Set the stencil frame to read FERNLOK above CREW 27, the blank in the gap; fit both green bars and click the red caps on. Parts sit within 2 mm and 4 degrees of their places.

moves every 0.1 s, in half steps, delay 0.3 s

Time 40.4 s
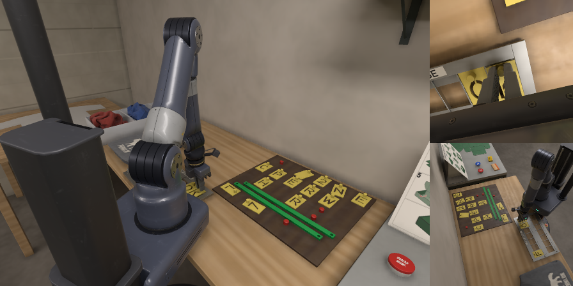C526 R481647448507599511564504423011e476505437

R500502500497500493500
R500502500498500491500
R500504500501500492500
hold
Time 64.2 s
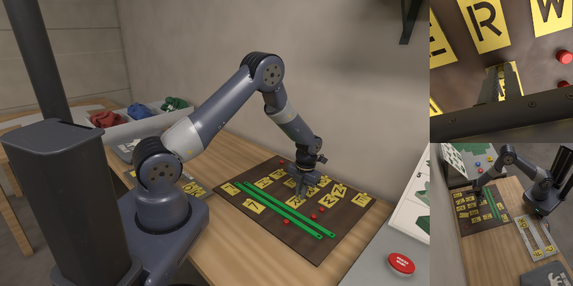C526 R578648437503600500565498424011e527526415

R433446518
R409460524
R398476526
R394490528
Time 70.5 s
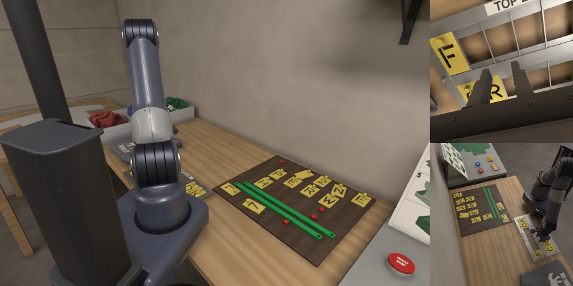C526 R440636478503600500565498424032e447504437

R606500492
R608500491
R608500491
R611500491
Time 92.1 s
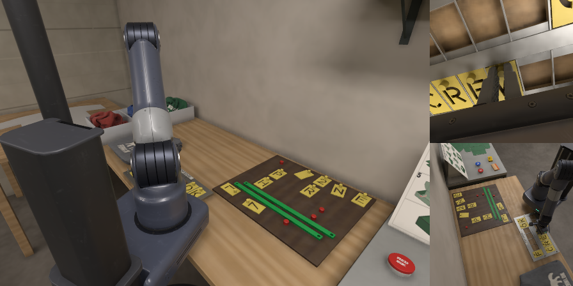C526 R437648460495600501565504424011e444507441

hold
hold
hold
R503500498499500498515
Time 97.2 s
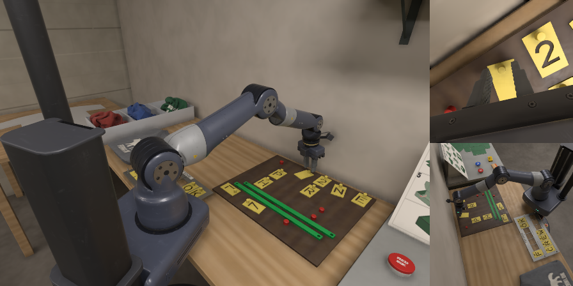C526 R602644481515599505543498410032e530551434

R499514498
R499516498
R499514498
hold
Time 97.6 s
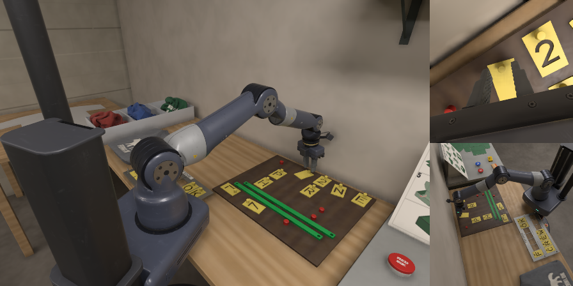C526 R602645481515599505543498410032e531552434

hold
R499498498500500500475
hold
hold
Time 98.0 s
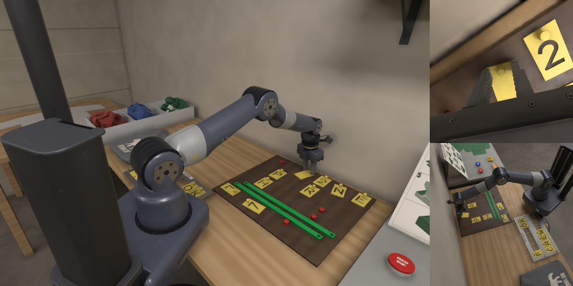C526 R602648481515599505543498410032e531553434

hold
hold
hold
R497496500
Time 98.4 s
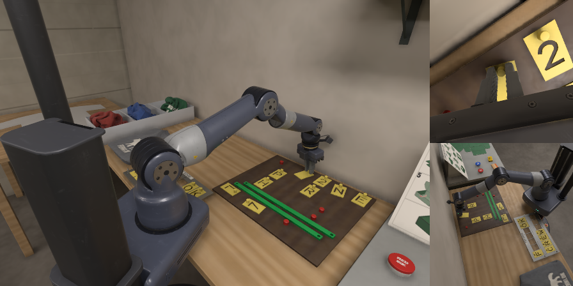C526 R602648481515599505543498410011e531553434

R496478498
R492458499
R463446496
R430448492500498500500
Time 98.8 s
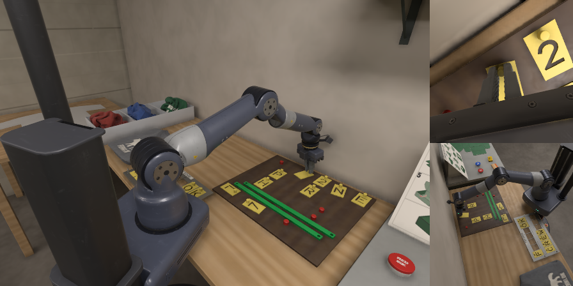C526 R601645481515599505543498410011e531552434

R407462493500496500500
R397478493498494501500
R393490491498494501500
R393494491501496502500
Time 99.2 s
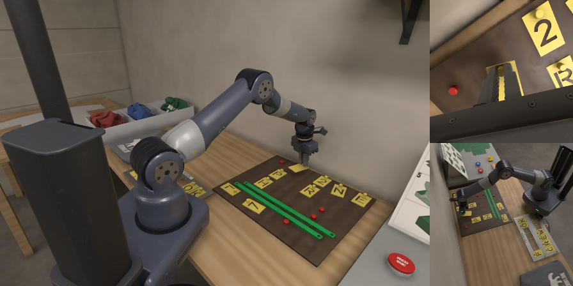C526 R588636480515599506544498410011e523534433

R393496491501494502500
R392498489498494501500
R392498489498496501500
R392498489500496500500
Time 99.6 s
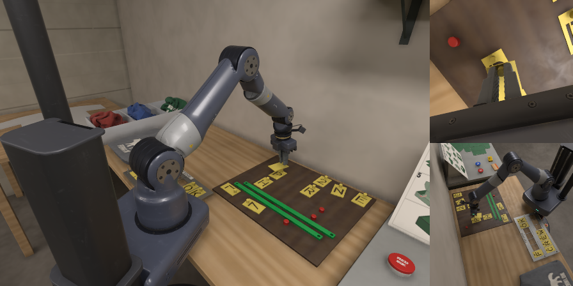C526 R565635478515599506548498412011e511520432

R393498488500494500500
R392498489
R392498489501496502500
R393500488501494502500
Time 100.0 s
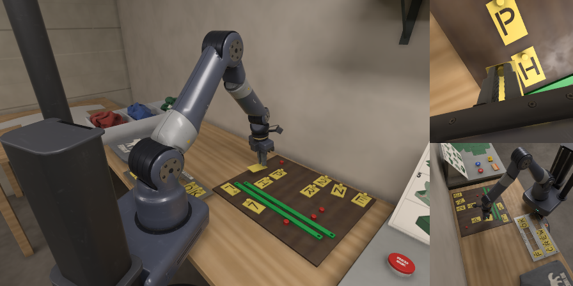C526 R541635476515599506551498414011e499511432

R393500485498494501500
R392498484498494501500
R394498483
R395498481501496502500
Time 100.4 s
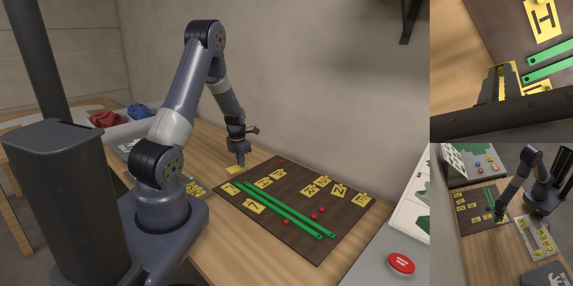C526 R517635473515599507554498416011e487505432

R396500478500494500500
R394500477500494500500
R398500474500494503500
R399498470500494503500
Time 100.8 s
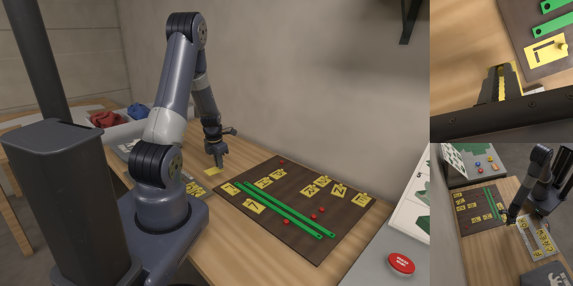C526 R494635469515599508558498418011e474501431

R397498464
R401500459500496500500
R403504455500494500500
R407510457
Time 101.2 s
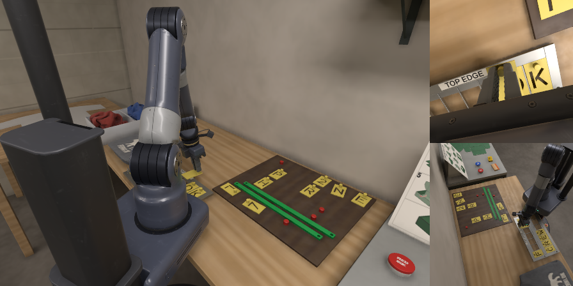C526 R471635463514599508561498421011e461498429

R412526458500496503500
R424542463500496503500
R457546478
R485542491
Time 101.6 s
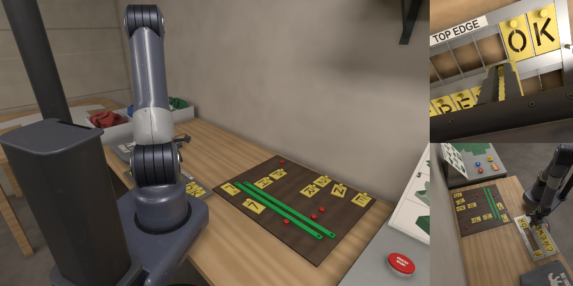C526 R450638453514599509564498423011e447498428

R499524498
hold
R502500499
hold
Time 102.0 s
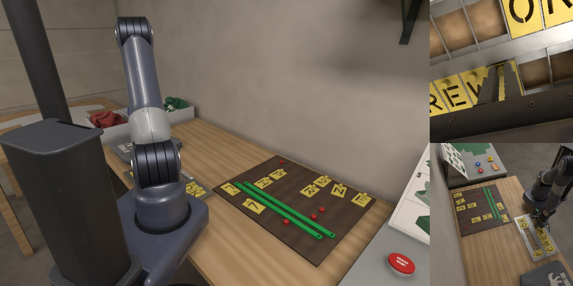C526 R444646450513599509564498423011e440504436

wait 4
R504500499
hold
hold
hold
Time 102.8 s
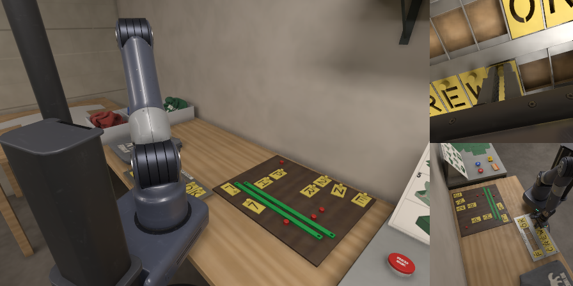C526 R444646450513599509564498423011e440505436

R502504499500498510500
R502508499501498517500
R504506499502500512500
R507504499
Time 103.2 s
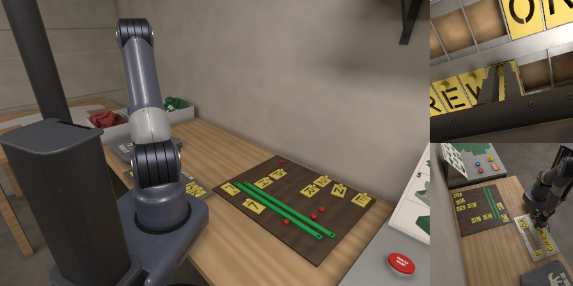C526 R444647450510599509565500424011e442505437

R506504498498500491500
R506504498498500481500
R504504499499500486500
hold
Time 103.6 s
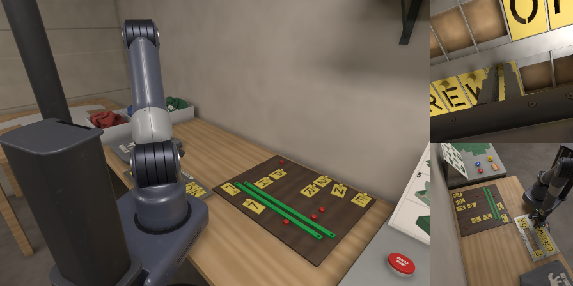C526 R445648450507599509565503424011e443506439

hold
R504502499499500498515
hold
hold
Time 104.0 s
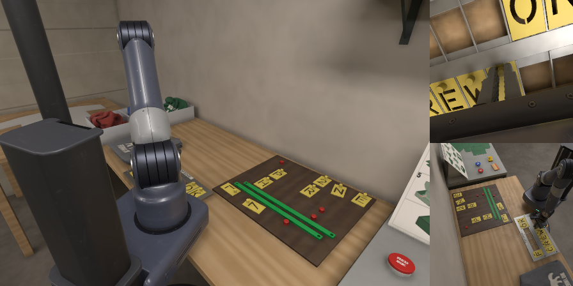C526 R445648450512599509565499424011e440506438

hold
R502488499502500499506
R503468500
R517454509
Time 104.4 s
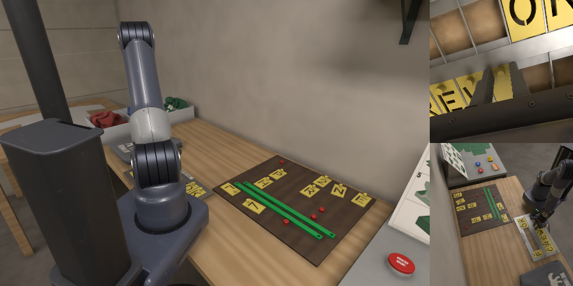C526 R445648451513599508565498424026e440506439

R544448526
R566454544
R582470555
R589484560
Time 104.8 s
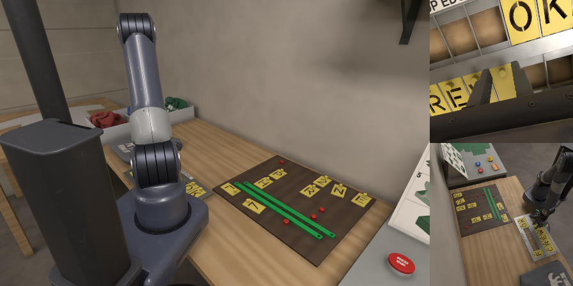C526 R451638455513599509565498424032e447499431

R589494560500500500500
R589498557
R592500552
R597500545
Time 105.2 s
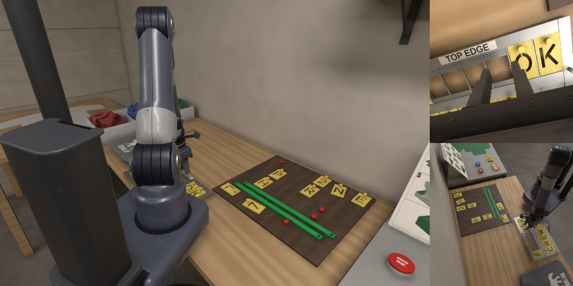C526 R470635468513599509565499424032e460499431

R601500537
R602500526
R605498516
R605500506
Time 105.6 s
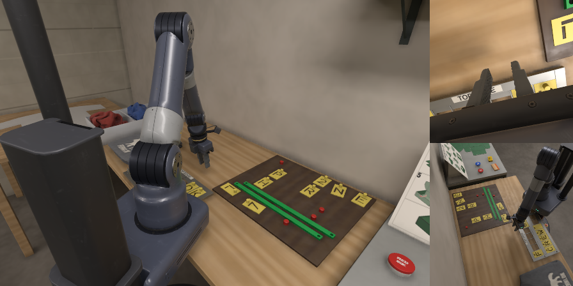C526 R489635477513599509565499424032e472502435

R605500500
R605500490
R606498482
R604498476
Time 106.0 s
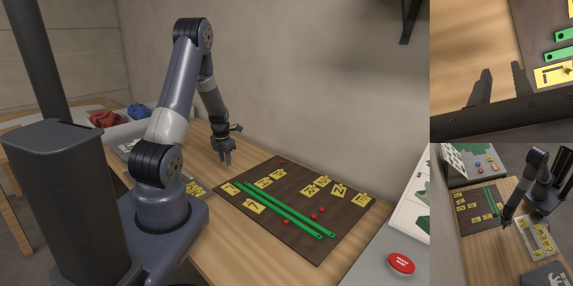C526 R512635479513599509565498424032e485506435

R602498470
R598500465
R598500460
R596498457
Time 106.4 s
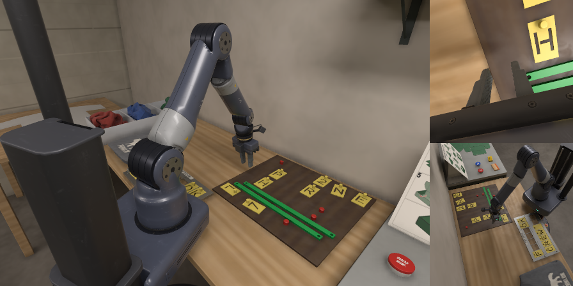C526 R535635475513599509565499424032e497509431

R595498452
R595500449
R592500449
R592498449
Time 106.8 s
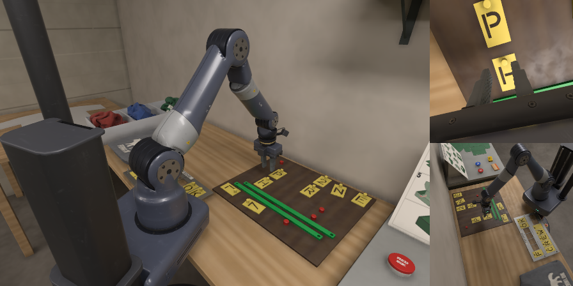C526 R557635465513599509565498424032e508513425

R591498448
R591500448
R593500446
R593500446500502500500
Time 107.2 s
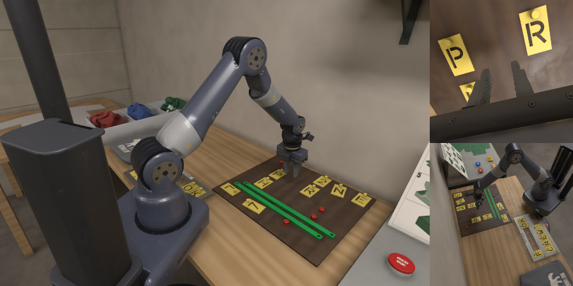C526 R578635454513599509565498424032e519518419

R591498448
R590498449
R592498449
R592500449
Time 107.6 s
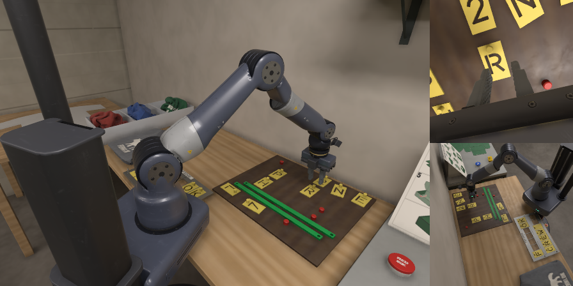C526 R599635443513599509564499423032e529527412

R588500450
R572498458
R553498468
R530498483
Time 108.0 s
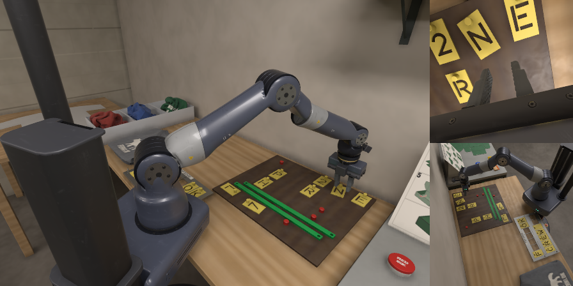C526 R619635432513599509564499423032e539540406

R511498494
hold
hold
hold
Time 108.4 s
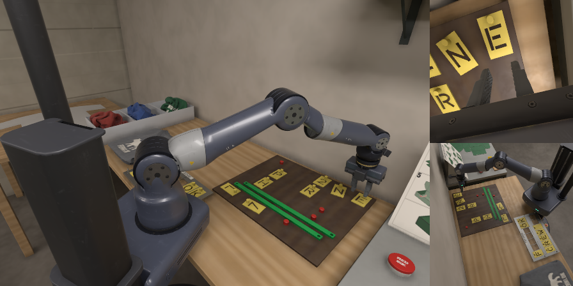C526 R628635427513599509564498423032e543548404

hold
hold
R496496501
hold
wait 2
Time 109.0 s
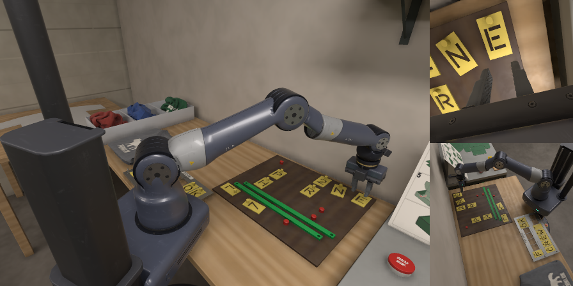C526 R627635427513599509564498423032e543548404

B504498500
B515493500
B529487500
B537484500
B535484500
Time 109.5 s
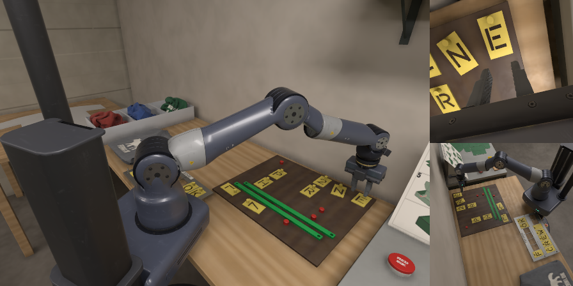C526 R629635429513599509564498423032e545547405

B524489500
B510496500
hold
hold
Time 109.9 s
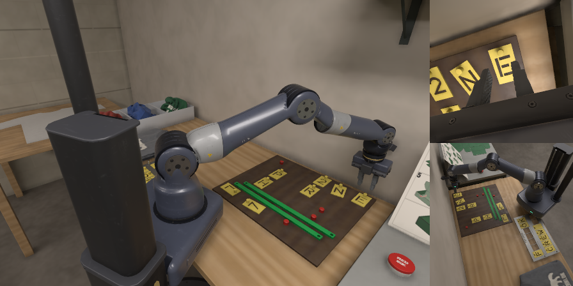C526 R642636440513599509564498423032e557547416

hold
hold
hold
hold
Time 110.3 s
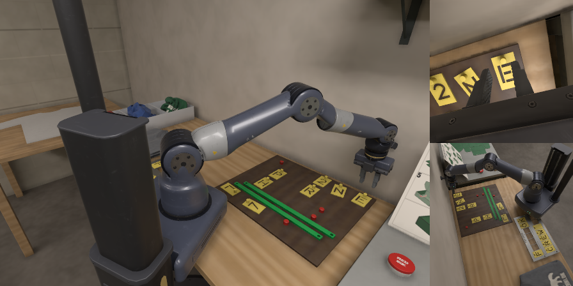C526 R641635440513599509564498423032e557547416

R499514498
R502530499
R503538498
R500532497
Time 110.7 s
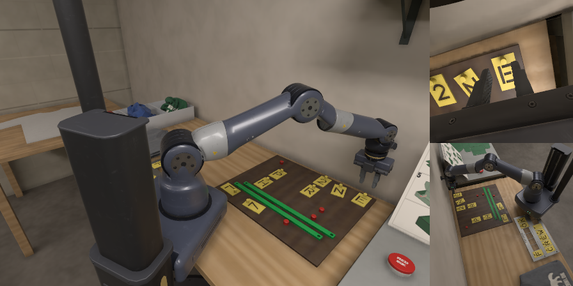C526 R641635440513599509564498423032e557548416

R499518498
hold
hold
hold
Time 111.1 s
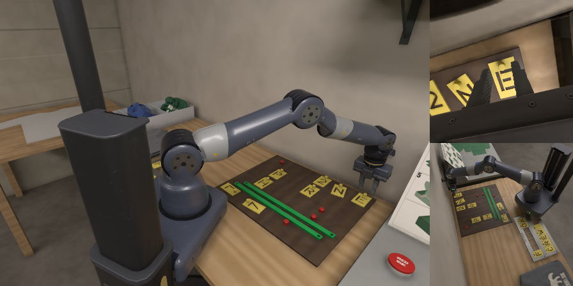C526 R642643439513599509564498423032e559553416

R499508498
R499518498
R500522500
R500518500
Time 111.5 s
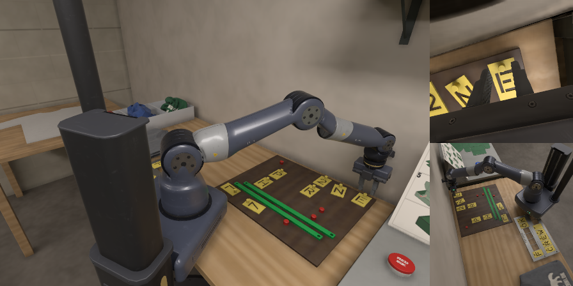C526 R642644439513599509564498423032e559554416

hold
R497502500
R497500500500500500475
hold
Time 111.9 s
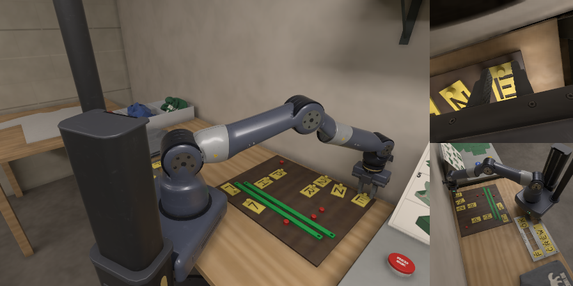C526 R643648440513599509564498423032e559556416

hold
hold
hold
hold
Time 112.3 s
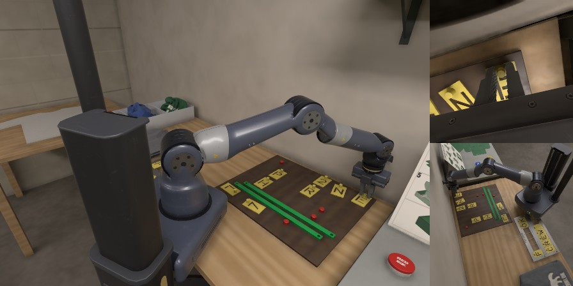C526 R642648440513599509564498423012e559557416

R497494500
R497476500
R491458502
R465448510
R433446518
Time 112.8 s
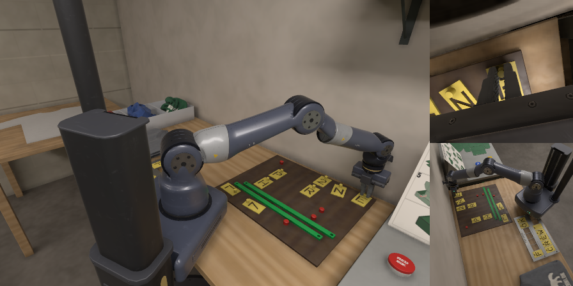C526 R642646440513599509564498423011e559555416

R409458524
R399476527
R396490530
R393494529
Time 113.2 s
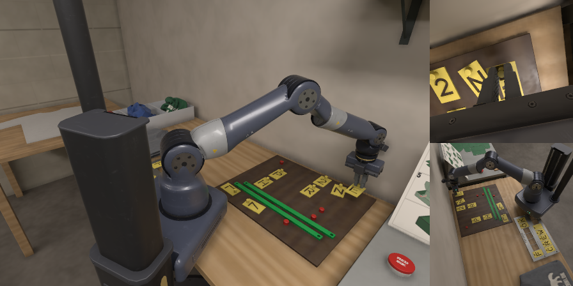C526 R630636443514599509564498423011e551536418

R394496528
R396498527
R394500528
R396500530
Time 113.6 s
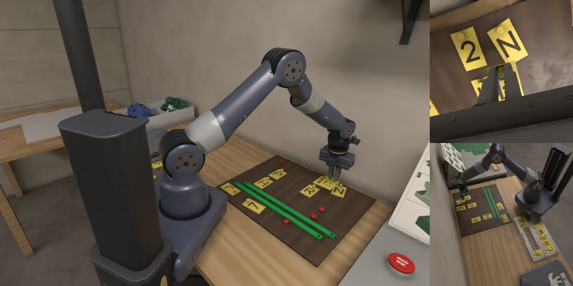C526 R607635450514599509564498423011e540521422

R396498530
R394498528
R396498527
R396498530
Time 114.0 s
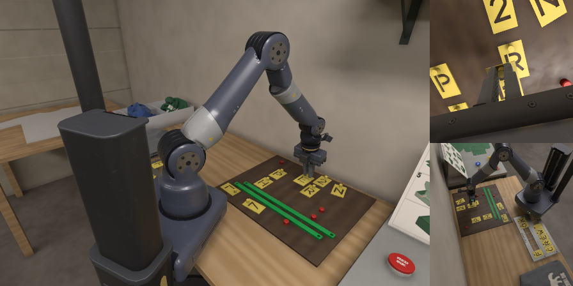C526 R584635456514599509564498423011e529512426

R397498528
R397500528500498500500
R397500528
R396498530
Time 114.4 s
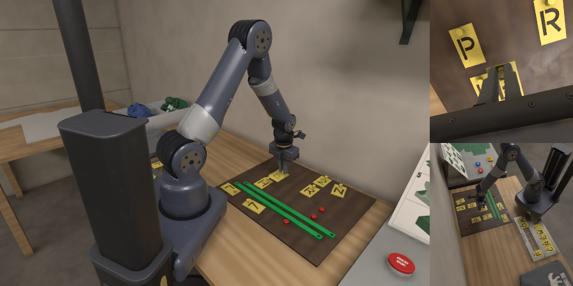C526 R560635462514599509564498423011e518505430

R397498528
R397500528
R397500528
R396498530
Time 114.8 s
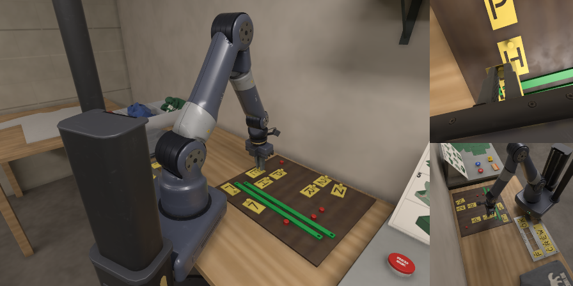C526 R538635469514599509565498424011e506501435

R397498528
R399500527
R397500528
R397500528
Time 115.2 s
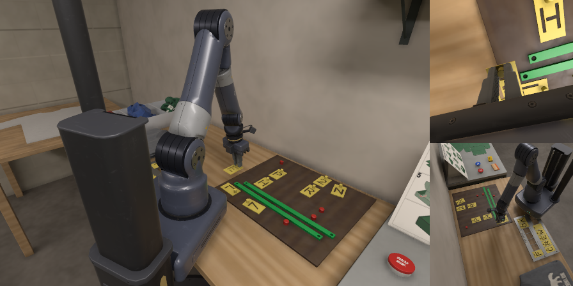C526 R515635475514599509565498424011e493500440

R397500528
R396500530
R397500528
R398500530
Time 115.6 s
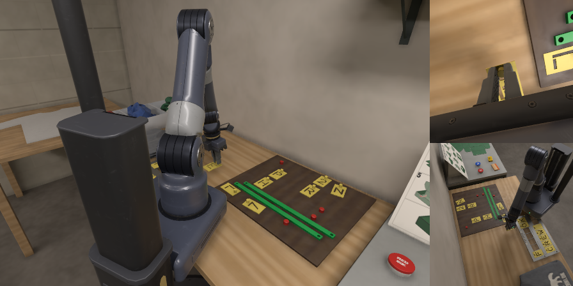C526 R489635482514599509565498424011e479499444

R397500528
R397500528
R398504530
R400510529
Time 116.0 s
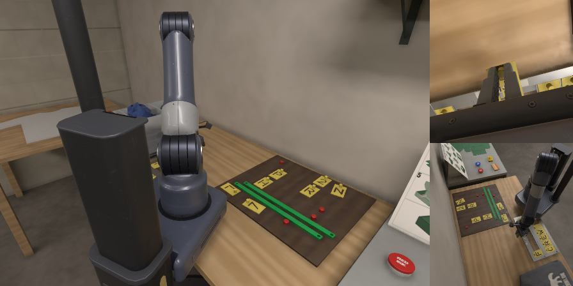C526 R468635488514599509565498424011e466501447

R406522527
R416534523
R452540513
R483538504
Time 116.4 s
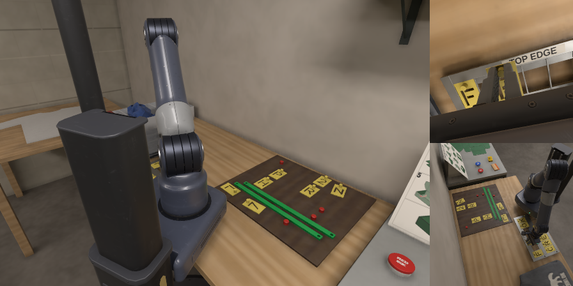C526 R446638494513599509565498424011e453506450

R500522500
R502506499
hold
hold
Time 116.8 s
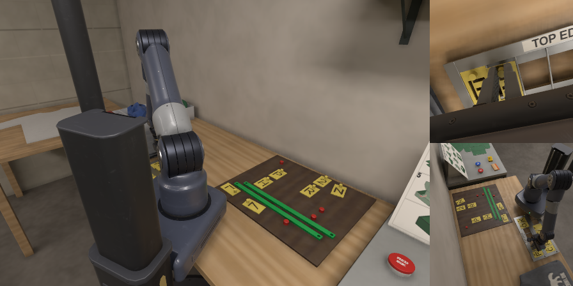C526 R439645496513599509565498424011e447513455

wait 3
R503500498
hold
hold
R502498499
hold
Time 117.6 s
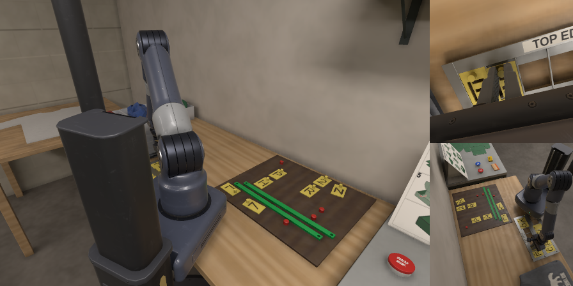C526 R440645496513599509565498424011e448513456

R502502499502500503500
R500508500504500512500
R503510500504500512500
R507506499
R506504498498500497500
R503504498497500490500
